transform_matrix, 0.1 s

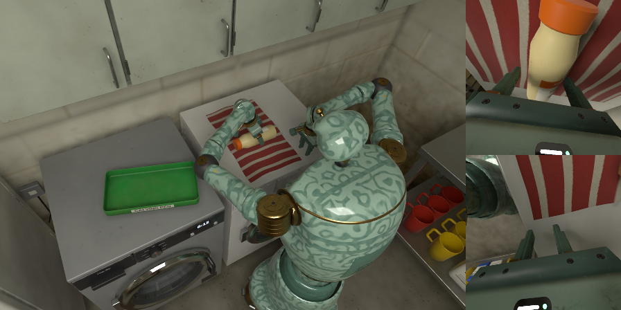R 374 -153 48, 0 0 -100, 100 -5 0, 38. L 540 -6 50, -2 -38 -92, 100 -5 0, 86. Base. Camera -198 601 1105, 51 -34 -79, -50 -87 5
right matrix: 0.046 0.999 -0.001 0.374 0.999 -0.046 0.001 -0.153 0.001 -0.001 -1.000 0.048; gripper: 0.038
left matrix: 0.041 0.999 -0.022 0.540 0.922 -0.046 -0.385 -0.006 -0.385 -0.004 -0.923 0.050; gripper: 0.086
base: 0.000 0.000 0.000

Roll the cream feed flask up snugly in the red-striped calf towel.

right matrix: 0.046 0.999 -0.001 0.373 0.999 -0.046 0.000 -0.153 0.000 -0.001 -1.000 0.048
left matrix: 0.041 0.999 -0.021 0.532 0.929 -0.046 -0.367 0.000 -0.367 -0.004 -0.930 0.082; gripper: 0.074
